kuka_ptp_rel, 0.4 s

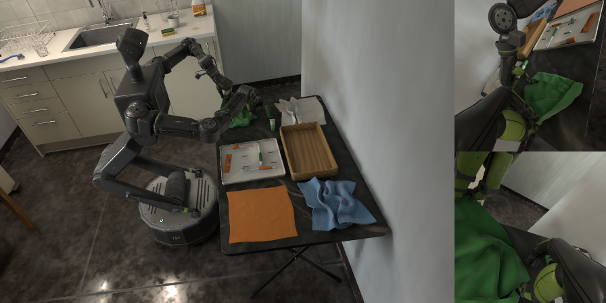R joints 77 12 -79 73 80 -59 -9, 543 74 22, 0 -2 -100, 39 92 -2, 34, tips 15 23 124, 24 71 125, 6 71 125, -10 40 67, -22 39 59. L joints 86 62 -83 133 68 -64 40, 398 152 85, -1 0 -100, -82 57 1, 0, tips 14 -39 125, 24 -48 125, 7 -50 126, -10 -43 56, -22 -41 51. Torso joints 260. Base. Camera 547 -1335 1029, -10 74 -66, 99 0 -15

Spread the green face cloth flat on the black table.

R: PTP_REL {A1 -0.92, A2 1.13, A3 -0.30, A4 3.65, A5 -2.46, A6 1.50, A7 3.86}
R: GRIP(29.1)
R: SET_thumb({thumb_x 0.0, thumb_y 2.0, thumb_z 0.0})
R: SET_index({index_x 0.0, index_y -1.5, index_z 0.0})
R: SET_middle({middle_x 0.0, middle_y -1.5, middle_z 0.0})
L: PTP_REL {A1 -0.02, A2 0.03, A3 -0.01, A4 -0.06, A5 0.03, A6 0.06, A7 -0.08}
